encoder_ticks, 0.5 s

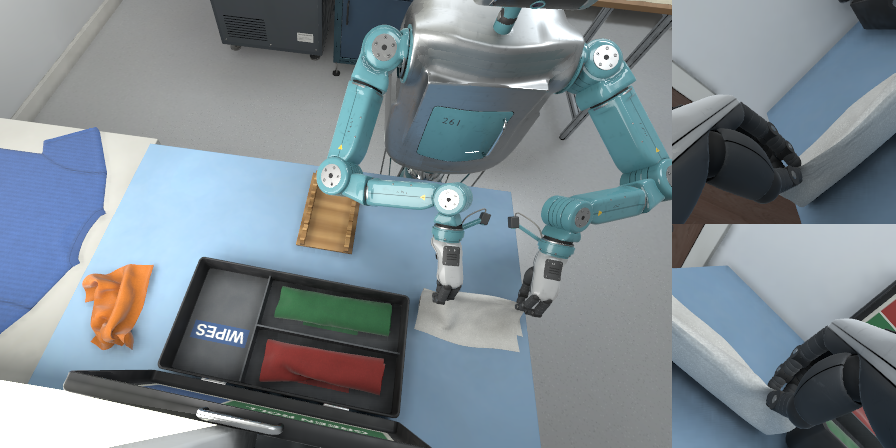R joints 57 19 -56 110 7 -94 59, 559 -69 926, 23 -1 -97, 97 -2 23, 0, tips 16 43 122, 21 56 124, 4 56 123. L joints 71 37 -71 112 25 -75 65, 571 117 924, 23 -3 -97, -96 13 -23, 0, tips 16 -43 123, 21 -55 125, 4 -53 123. Torso joints 271. Base. Camera 801 -317 1683, -46 0 -89, -6 100 3
2691,2261,1412,3301,2131,982,2717,0,16,43,122,21,56,124,4,56,123,2851,2470,1240,3326,2330,1190,2784,0,16,-43,123,21,-55,125,4,-53,123,271,0,0,2048

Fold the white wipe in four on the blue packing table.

2641,2278,1379,3369,2084,958,2754,0,17,56,117,20,46,121,4,55,123,2800,2500,1226,3405,2269,1167,2827,0,17,-57,117,20,-44,120,4,-51,122,270,0,0,2048
